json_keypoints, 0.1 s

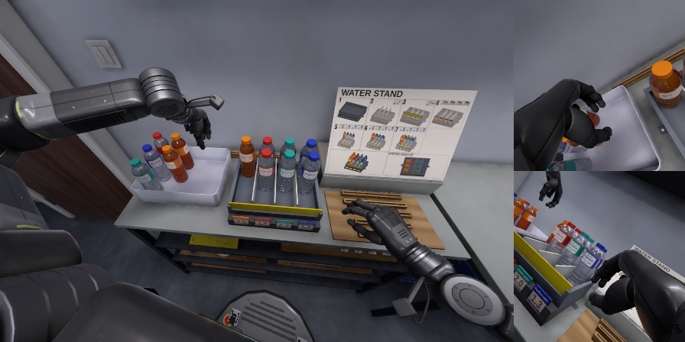R 386 -132 151, 52 48 -71, 52 48 71, 16, tips 15 31 124, 24 62 126, 6 62 126, -10 40 66, -21 39 60. L 465 336 240, -1 0 -100, -95 -32 1, 35, tips 15 -22 124, 24 -72 125, 6 -72 126, -10 -40 66, -21 -39 59. Base. Head 19 45. Camera 93 26 587, 63 23 -74, 32 -95 -2
{"right": {"points": [323.7, -190.3, 235.8, 376.4, -140.7, 138.4, 394.9, -123.6, 163.7], "thumb": [15.0, 31.4, 124.4], "index": [23.7, 61.9, 125.9], "middle": [6.2, 62.1, 125.7], "ring": [-9.8, 40.3, 66.2], "little": [-20.9, 39.5, 59.6]}, "left": {"points": [465.3, 336.4, 359.5, 438.5, 327.4, 239.7, 490.7, 345.1, 239.4], "thumb": [15.1, -21.7, 124.5], "index": [23.8, -71.9, 125.1], "middle": [6.0, -71.7, 125.6], "ring": [-10.2, -40.1, 66.1], "little": [-21.2, -39.5, 59.3]}, "base": [0.0, 0.0, 0.000], "head": [0.326, 0.783]}

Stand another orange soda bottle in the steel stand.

{"right": {"points": [323.6, -190.0, 235.9, 376.2, -140.4, 138.5, 394.8, -123.3, 163.7], "thumb": [15.0, 31.0, 124.2], "index": [23.7, 62.0, 125.9], "middle": [6.2, 62.0, 125.8], "ring": [-9.8, 39.7, 66.1], "little": [-20.6, 39.5, 59.6]}, "left": {"points": [457.4, 394.5, 347.8, 430.6, 389.6, 227.7, 484.9, 399.8, 227.9], "thumb": [15.2, -21.6, 124.4], "index": [23.8, -71.4, 125.1], "middle": [6.0, -72.7, 125.6], "little": [-21.8, -39.5, 58.8]}}
